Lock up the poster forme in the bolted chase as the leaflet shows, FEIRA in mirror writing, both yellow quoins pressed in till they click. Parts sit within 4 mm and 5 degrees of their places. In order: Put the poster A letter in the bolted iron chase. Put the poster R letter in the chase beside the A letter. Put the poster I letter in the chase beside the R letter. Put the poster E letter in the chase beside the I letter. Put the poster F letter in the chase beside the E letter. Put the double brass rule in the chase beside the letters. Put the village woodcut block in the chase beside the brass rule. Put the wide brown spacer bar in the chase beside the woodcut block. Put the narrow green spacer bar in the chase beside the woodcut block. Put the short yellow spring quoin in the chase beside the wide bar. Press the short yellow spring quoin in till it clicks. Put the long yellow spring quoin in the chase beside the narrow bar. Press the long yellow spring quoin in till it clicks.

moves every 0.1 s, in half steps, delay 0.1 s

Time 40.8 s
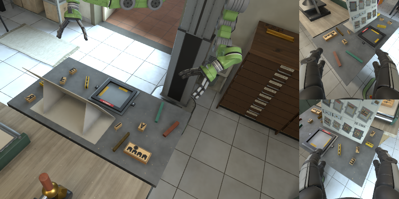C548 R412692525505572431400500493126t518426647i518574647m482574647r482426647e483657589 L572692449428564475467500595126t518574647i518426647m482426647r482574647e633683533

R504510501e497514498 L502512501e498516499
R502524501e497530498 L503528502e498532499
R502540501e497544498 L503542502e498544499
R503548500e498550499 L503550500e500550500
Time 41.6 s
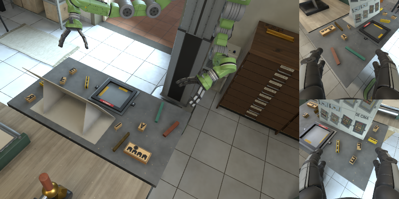C548 R412708525505572431400500492126t518426647i518574647m482574647r482426647e483671589 L572708449428564475467500595126t518574647i518426647m482426647r482574647e633697534

R503540502e498544499 L502544501e498544499
R504542501e498544499 L503542500e500544497
R503534500e498540499 L503536500e500542497
R503522500e497530498 L504524501e498534496
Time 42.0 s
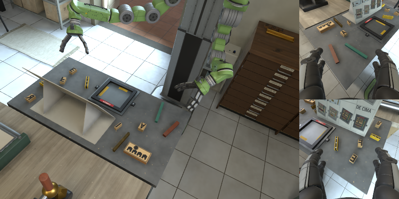C548 R412718525505572431400500493126t518426647i518574647m482574647r482426647e483681589 L572718449428564475467500595126t518574647i518426647m482426647r482574647e633706534

hold
R503498502
hold
hold
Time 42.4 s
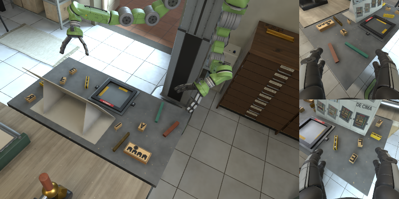C548 R412719525505572431400500493126t518426647i518574647m482574647r482426647e482685589 L572719449428564475467500595126t518574647i518426647m482426647r482574647e633711533

L502500501
L497500498500498500500t500496500i500504500m500504500r500496500
L484504491499492502500t500490500i500510500m500510500r500490500
L469508485499484502500t500488500i500512500m500512500r500488500
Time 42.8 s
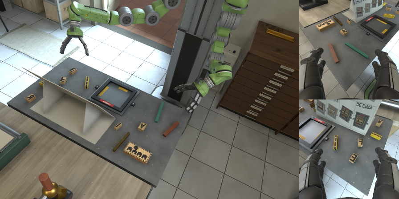C548 R412720525505572431400500493126t518426647i518574647m482574647r482426647e482685589 L571720448428564474466500594126t518571647i518429647m482429647r482571647e632711533

L450514477498476503500t500490500i500511500m500511500r500489500
L434518468498470503500t500493500i500511500m500511500r500489500
L423522463498466503500t500495500i500511500m500511500r500489500
L417520458497462505500t500495500i500511500m500511500r500489500
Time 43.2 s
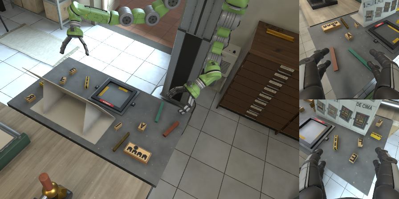C548 R412720525505572431400500493126t518426647i518574647m482574647r482426647e482685589 L559723442433563461450500587098t518558647i518444647m482444647r482556647e629712533

L414520459497460505500t500494500i500511500m500511500r500489500
L414522459497458505500t500493500i500511500m500511500r500489500
L414522459495458504500t500492500i500511500m500511500r500489500
L413522460495460504500t500491500i500512500m500512500r500488500
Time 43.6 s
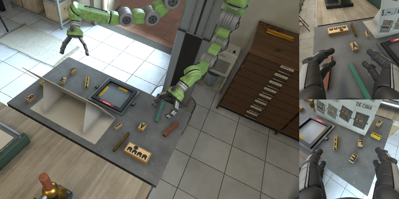C548 R412720525505572431400500493126t518426647i518574647m482574647r482426647e483685589 L541728432445561443428499569077t518550647i518457647m482457647r482543647e619712530

L418520464493464503500t500491500i500511500m500511500r500490500
L428516466493468503500t500491500i500505500m500505500r500495500
L444512475495474504500t500490500i500504500m500504500r500496500
L463508483496480502500t500499499i500504499m500504499r500496499
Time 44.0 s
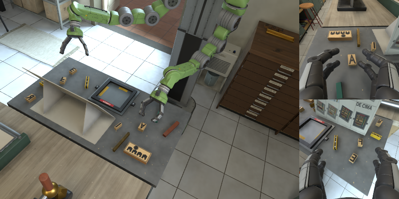C548 R411720525505572431400500493126t518426647i518574647m482574647r482426647e483685589 L524732424460558429413500549055t518539647i518468647m482468647r482533647e604707524

L485502494t500488498i500520495m500520495r500480495
L497498500t500496500i500500499m500500499r500499500
Lt500496500i500495501m500495501r500505501
Lt500501501
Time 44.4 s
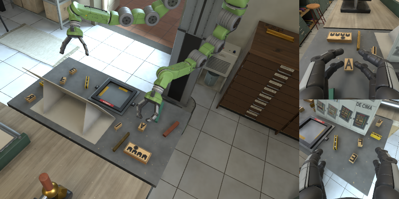C548 R412720525505572431400500493126t518426647i518574647m482574647r482426647e483685589 L521733422465557426410500543038t518530646i518476645m482476645r482524645e599705522

L503504500
L501518496
L501532491499498502500
L501540488
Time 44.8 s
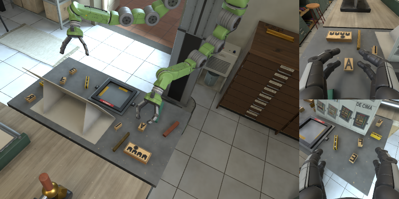C548 R412720525505572431400500493126t518426647i518574647m482574647r482426647e483685589 L520736421465557426410500543045t518531647i518470647m482470647r482530647e599705522

L498540489
L499534492
L499524494
L501512498
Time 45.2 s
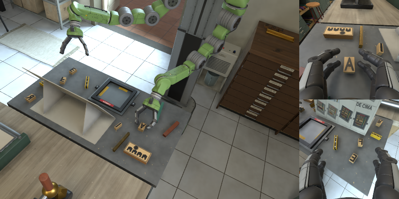C548 R412720525505572431400500493126t518426647i518574647m482574647r482426647e483685589 L520744419465557425410500543045t518531647i518470647m482470647r482531647e597705520

hold
hold
Lm500512500r500487500
Lm500518497r500482497
Lm500520494r500480494
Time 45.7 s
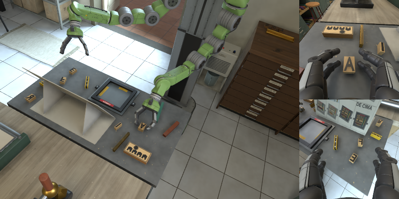C548 R412720525505572431400500493126t518426647i518574647m482574647r482426647e483685589 L519745419465557425410500543045t518531647i518470647m482472647r482528647e597705520

Lm500520493r500480493
Lm500520492r500480492
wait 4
L503486500
L503472500
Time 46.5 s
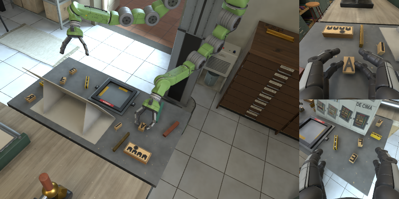C548 R412720525505572431400500493126t518426647i518574647m482574647r482426647e483685589 L519745419465557425410500543045t518531647i518470647m482479646r482521646e597705520

L500460503
L497456508
L482458522500500497500
L469464537
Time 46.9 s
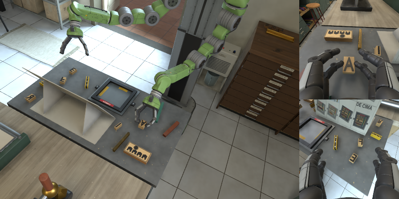C548 R412720525505572431400500493126t518426647i518574647m482574647r482426647e483685589 L519738419465557425410500543045t518531647i518470647m482479646r482521646e597704520

L455472549498500496500
L447480558498500496500
L439486565499502494500
L435490571499502494500
